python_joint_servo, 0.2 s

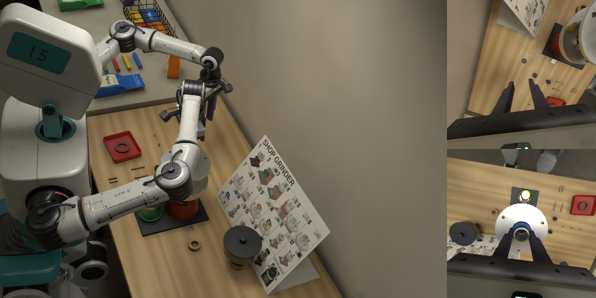R joints 105 -3 -85 71 -77 98 -114, 440 80 265, 0 0 -100, -17 98 0, 42. L joints 110 42 -107 77 -75 90 -18, 544 292 218, 0 0 -100, -77 -64 0, 40. Torso joints 311. Base. Camera 171 -1042 1434, 23 68 -70, 97 -21 12
right.servo_j([1.828, -0.060, -1.487, 1.236, -1.349, 1.715, -1.993])
right.gripper.move(0.042)
left.servo_j([1.919, 0.740, -1.872, 1.344, -1.310, 1.566, -0.317])
left.gripper.move(0.040)
torso.move(0.311)
base.move(0.000, 0.000, 0.000)

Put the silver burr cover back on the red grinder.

right.servo_j([1.821, -0.054, -1.490, 1.249, -1.354, 1.708, -1.988])
right.gripper.move(0.031)
left.servo_j([1.919, 0.741, -1.872, 1.345, -1.310, 1.566, -0.316])
